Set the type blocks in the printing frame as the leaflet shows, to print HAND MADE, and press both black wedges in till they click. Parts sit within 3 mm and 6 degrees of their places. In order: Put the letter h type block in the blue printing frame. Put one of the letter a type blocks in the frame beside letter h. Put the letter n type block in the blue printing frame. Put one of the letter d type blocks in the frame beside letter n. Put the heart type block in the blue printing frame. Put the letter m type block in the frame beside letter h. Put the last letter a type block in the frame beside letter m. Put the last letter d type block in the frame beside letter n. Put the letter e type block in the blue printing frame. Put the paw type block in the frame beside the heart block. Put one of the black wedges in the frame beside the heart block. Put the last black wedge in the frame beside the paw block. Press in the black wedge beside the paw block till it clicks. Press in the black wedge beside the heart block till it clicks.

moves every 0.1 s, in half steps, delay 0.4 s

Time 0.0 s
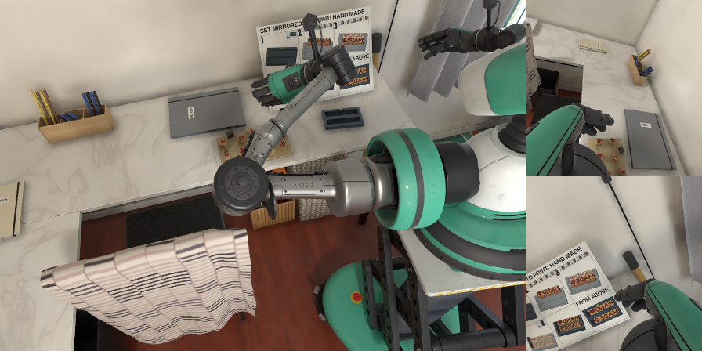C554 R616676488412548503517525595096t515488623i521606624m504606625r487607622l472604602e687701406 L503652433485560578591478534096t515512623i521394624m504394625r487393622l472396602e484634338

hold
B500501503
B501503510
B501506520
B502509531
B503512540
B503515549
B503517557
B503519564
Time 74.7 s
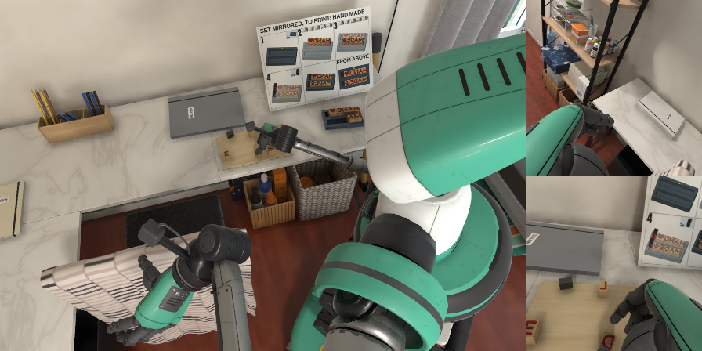C554 R485731443454588506512500599018t515524625i515570625m506543574r490540566l479539560e585717402 L438652298429560536529478593096t515512623i521394624m504394625r487393622l472396602e502633225

R502514496e511498512
R503518498
R503520501
R500518500
R500514500
hold
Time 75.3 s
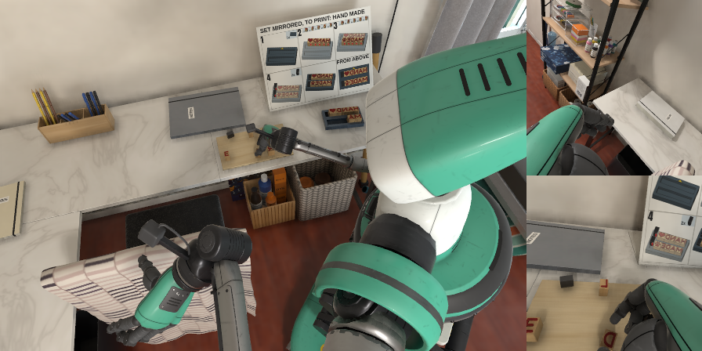C554 R485734442454588506512500599018t515524625i515570625m506543574r490540566l479539560e586717404 L438652298429560536529478593096t515512623i521394624m504394625r487393622l472396602e502633225

hold
hold
hold
R500500500t500503500i500497500
Rt500506500i500494500
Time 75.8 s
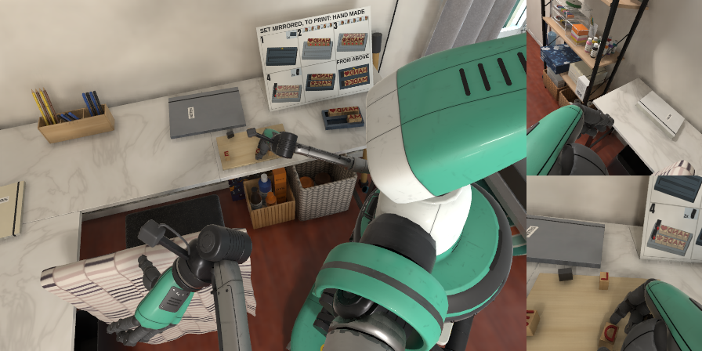C554 R485737442454588505512500599018t515524625i515570625m506543574r490540566l479539560e587717403 L438652298429560536529478593096t515512623i521394624m504394625r487393622l472396602e502633225

hold
Rt499505500i500494500
Rt500501500i500498500
Rt500505498i501494498m500500499r500500499l500500499
Rt501509497i502490497m500500497r500500497l500500498
Rt501512496i502489496l501500497
R500494500m500500497r500500497
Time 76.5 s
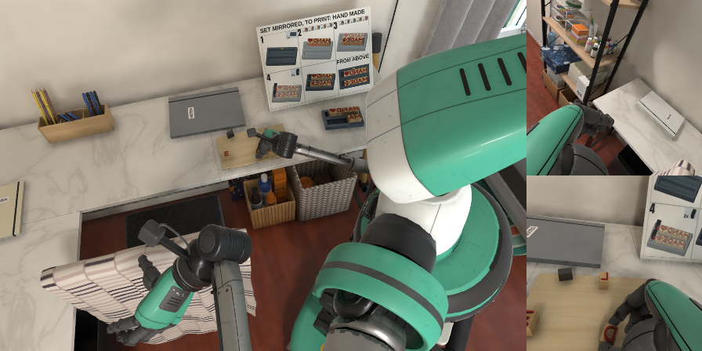C554 R485737442454588505512500599011t515529625i515565626m506543574r490540566l479539560e587717403 L438652298429560536529478593096t515512623i521394624m504394625r487393622l472396602e502633225

R502470499i501489497m500500497r500500497l501501497
R508444497499500496500m500500497r500500497
R533442492497500478500m500500497r500500497l500500498
R562452488495500457500m500500497r500500497l500500498e475490524
R580464494494500444500e480486535
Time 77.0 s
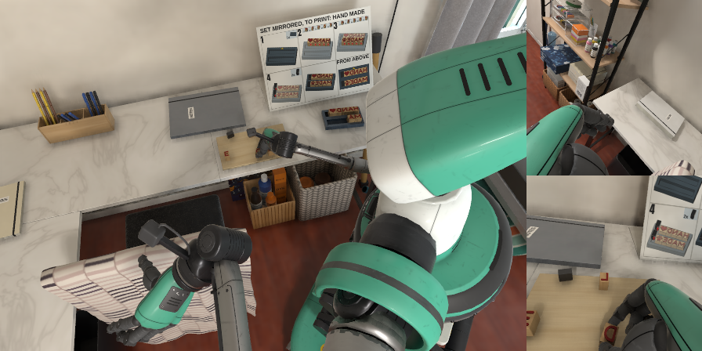C554 R485735442454588505512500599009t515530624i516564625m506543570r490540562l479539556e586717403 L438652298429560536529478593096t515512623i521394624m504394625r487393622l472396602e502633225

R588470509494498444500t501511498m500500497r499501498l500501498e480494506
R586464539494494458500e487504480
R578456566497490473500e496506483
R569450584498490487500t501511497m500501498r500501499l500501499e507498514
R562448593499490496500
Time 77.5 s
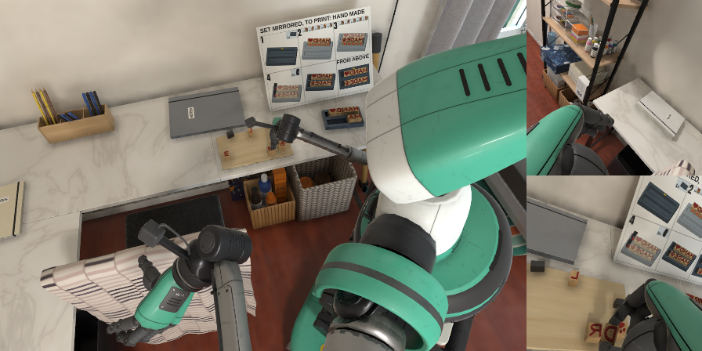C554 R503723442488599502511499599009t515530624i515564625m507544566r490540558l479540553e581715407 L438652298429560536529478593096t515512623i521394624m504394625r487393622l472396602e502633225

R560448597502488499500
R559446595502488499500r500501499
R560446592500488500500
R563452590499488503500
R576482577501490512500
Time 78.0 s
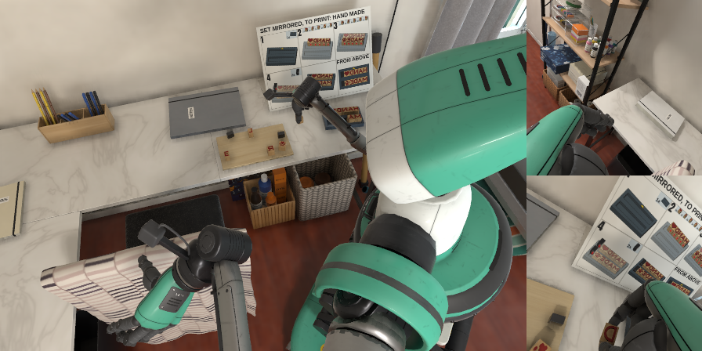C554 R522710463500600499501501600009t515530624i515564625m507545563r490541557l478541551e584714412 L438652298429560536529478593096t515512623i521394624m504394625r487393622l472396602e502633225

R587518555500492524500
R589556517498494533500
R582584486498498537500e583540384
R578596472500502539500e617520376
R574592470497502538500e631494386
